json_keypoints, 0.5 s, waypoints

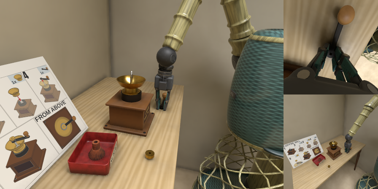R 521 18 18, 0 1 -100, -99 16 0, 20. Camera 559 778 388, 8 -92 -39, -99 -10 3
{"arm": {"points": [520.9, 16.6, 138.5, 541.4, 14.2, 18.6, 501.5, 20.8, 18.4]}}

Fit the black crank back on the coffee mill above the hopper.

{"arm": {"points": [553.7, 54.0, 301.7, 570.3, 52.4, 181.8, 538.6, 57.6, 181.6]}}
